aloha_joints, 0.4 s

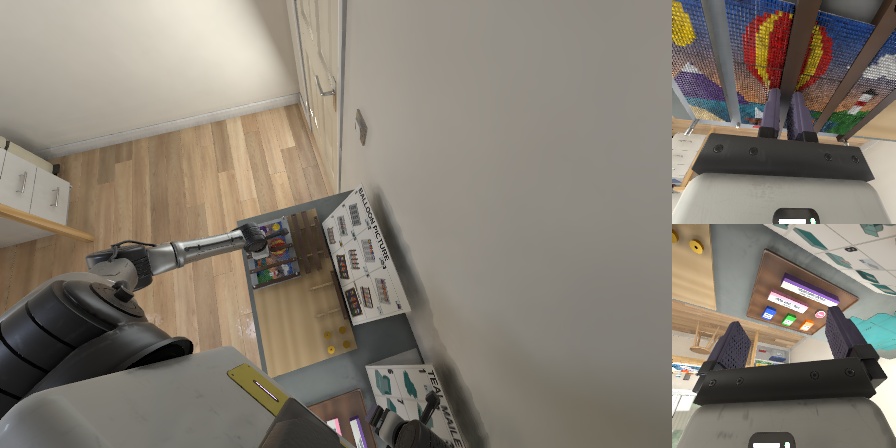R joints -48 -5 0 142 0 -106 1, 74 -210 1077, -20 7 -98, -7 -100 -6, 94. L joints -8 45 -36 84 37 -54 -15, 260 398 865, 0 0 -100, -63 -77 0, 13. Torso joints 671. Base. Camera 206 31 1795, 30 20 -93, 56 -83 0
[-0.140, 0.783, -0.622, 1.469, 0.649, -0.939, -0.254, 0.14, -0.838, -0.080, -0.002, 2.474, 0.006, -1.845, 0.011, 1.00, 0.671, 0.000, 0.000, 0.000]

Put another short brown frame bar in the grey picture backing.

[-0.135, 0.778, -0.624, 1.452, 0.654, -0.930, -0.265, 0.00, -0.838, -0.079, -0.002, 2.474, 0.006, -1.845, 0.011, 1.00, 0.671, 0.000, 0.000, 0.000]
